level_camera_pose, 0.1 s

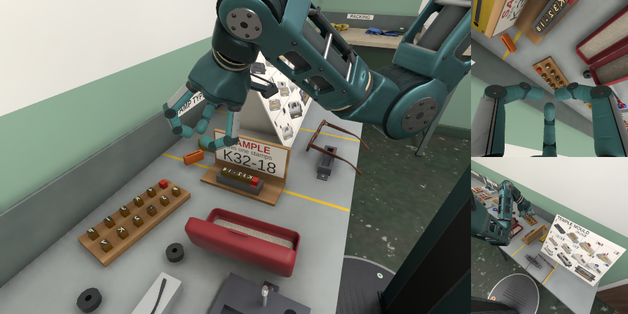R -69 237 382, -42 91 1, -13 -5 -99, 20, tips 0 -19 136, 15 9 136, -15 9 136. Base. Camera 395, 0 59 81, 100 0 0
R483559346458591501487495401020t500500500i500500500m500500500 B500500500

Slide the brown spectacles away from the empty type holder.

R494558354460592504491501400022i501500501m499501501
